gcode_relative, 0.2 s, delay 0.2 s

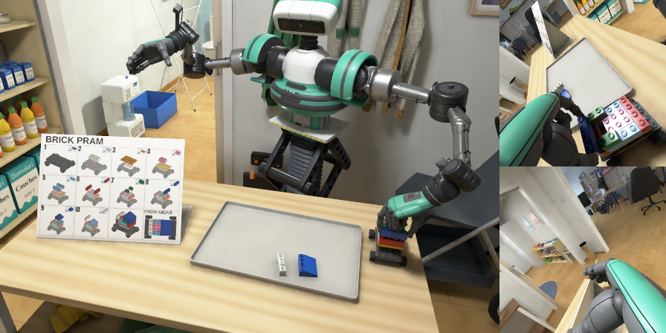R 569 -209 436, 65 68 -34, 71 -70 -3, 96, tips 15 -12 123, 21 106 124, 4 106 125, -13 107 122, -28 104 102. L 377 554 108, -2 -1 -100, -47 88 0, 38, tips 13 -12 124, 16 -84 126, 6 -45 63, -10 -43 56, -22 -42 51. Camera 1230 801 732, -65 -58 -48, -67 74 2

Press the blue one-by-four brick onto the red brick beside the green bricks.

T2 G91 G1 X-1.3 Y-2.1 Z-0.6 A0.0 B0.0 C1.5 S22.8
T2 M100 (thumb) 0.5 1.0 0.1
